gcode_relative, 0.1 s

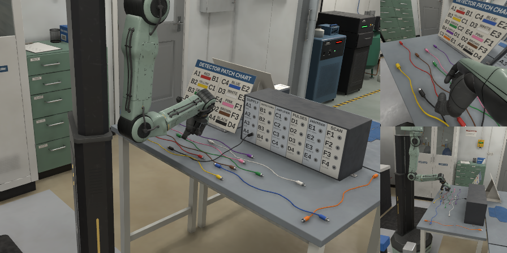R 324 263 66, -35 14 -92, 60 79 -11, 18, tips 22 30 129, 23 83 130, 8 53 89, -13 48 79. Base. Camera -266 -1411 831, 32 87 -37, 95 -32 4

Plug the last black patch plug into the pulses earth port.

G91 G1 X-9.8 Y3.6 Z-6.2 A0.5 B0.6 C2.4 S18.3
